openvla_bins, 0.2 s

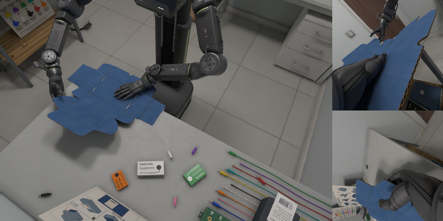R -475 -60 989, 63 58 -52, -36 81 47, 36, tips 12 16 104, 18 65 105, 3 65 105, -11 65 102, -23 65 92. L -190 -80 1177, -36 60 72, 84 -13 53, 27, tips 47 -87 62, 23 -122 79, 4 -131 83, -15 -123 80, -33 -103 72. Base. Camera 1740, 3 -50 -86

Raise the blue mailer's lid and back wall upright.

135 115 123 111 105 123 108 128 128 128 128 128 128 128 127 127 128 127 128 128 128 128 128 128 128 128 128 128 71 128 128 128 128 127 126 128 128 128 128 128 128 128 128 127 128 128 128
